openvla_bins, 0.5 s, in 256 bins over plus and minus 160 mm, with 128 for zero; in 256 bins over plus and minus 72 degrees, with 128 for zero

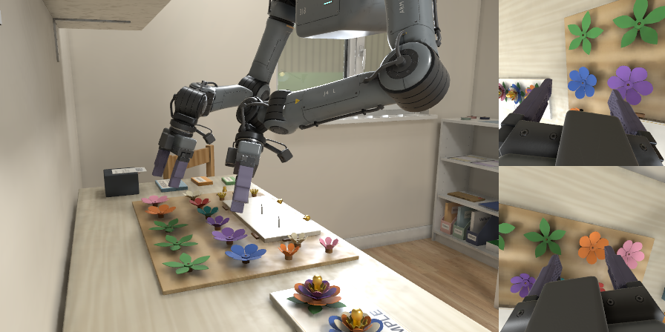R -221 30 1104, -34 93 14, -66 -34 67, 72. L -22 77 893, -17 93 -32, -10 30 95, 94. Base. Camera 381, -1 -98 -20

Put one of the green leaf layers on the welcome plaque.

147 168 87 131 146 98 195 126 130 122 151 123 113 255 128 128 128
